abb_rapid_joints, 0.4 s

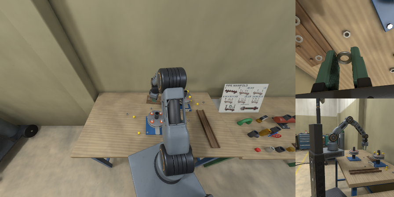R joints 15 38 98 1 44 119, 526 -122 968, 0 1 -100, -72 70 0, 21. Torso joints 583. Base. Head -21 48. Camera 14 138 1610, 63 -24 -74, -36 -93 0
MoveAbsJ [14.9,38.0,97.7,0.5,44.2,118.8], vmax, fine, tool0;
g_MoveTo 21.4;
Set_torso [583.5];
Set_base [0.0,0.0,0.0];
Set_head [-20.9,47.7];

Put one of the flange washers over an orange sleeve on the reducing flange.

MoveAbsJ [10.0,19.4,120.4,0.7,40.6,134.3], vmax, fine, tool0;
g_MoveTo 0.0;
